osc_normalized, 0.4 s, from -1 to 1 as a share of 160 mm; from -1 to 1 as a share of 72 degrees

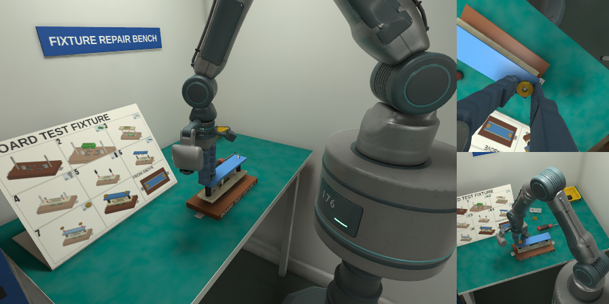R 456 -188 108, 0 1 -100, 55 83 0, 29. Base. Camera 589 408 483, -29 -85 -43, -95 32 0

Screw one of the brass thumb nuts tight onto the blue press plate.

[0.017, -0.073, -0.001, 0.010, 0.000, -0.683, 0.52, 0.000, 0.000, 0.000]
